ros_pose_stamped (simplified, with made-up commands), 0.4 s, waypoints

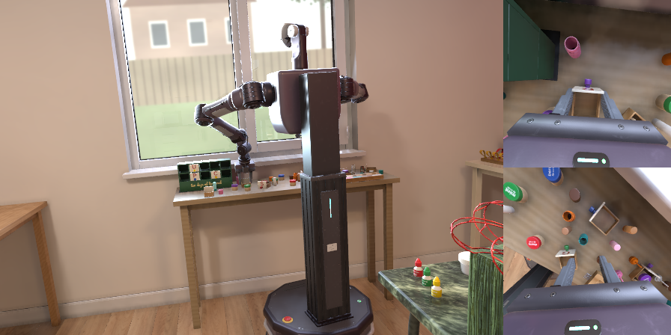R 427 -211 121, 0 0 -100, 50 -86 0, 46. L 509 167 31, 28 -5 -96, -17 -99 0, 51. Base. Camera -1496 730 481, 94 -28 -17, -30 -95 -7
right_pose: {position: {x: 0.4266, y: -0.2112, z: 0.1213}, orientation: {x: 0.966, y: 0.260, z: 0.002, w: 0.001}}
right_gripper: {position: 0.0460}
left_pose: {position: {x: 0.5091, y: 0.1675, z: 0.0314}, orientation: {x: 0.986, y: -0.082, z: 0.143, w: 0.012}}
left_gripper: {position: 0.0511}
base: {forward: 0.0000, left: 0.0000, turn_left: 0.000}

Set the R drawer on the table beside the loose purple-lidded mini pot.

right_pose: {position: {x: 0.4266, y: -0.2114, z: 0.1211}, orientation: {x: 0.966, y: 0.260, z: 0.002, w: 0.000}}
left_pose: {position: {x: 0.5097, y: 0.1685, z: 0.0266}, orientation: {x: 0.986, y: -0.082, z: 0.143, w: 0.012}}
left_gripper: {position: 0.0661}
base: {forward: 0.0000, left: 0.0001, turn_left: 0.000}
